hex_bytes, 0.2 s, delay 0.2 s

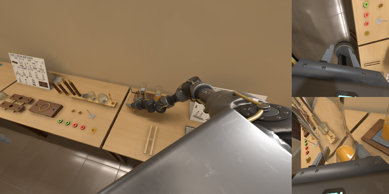R -118 728 531, -73 48 50, 67 32 67, 79. L -568 452 121, 0 100 0, 71 0 71, 42. Base. Head -30 51. Camera 835, 0 78 63, 100 0 0

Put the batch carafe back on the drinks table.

7688108397538046CF5E58008008008008008009E6800800800800800
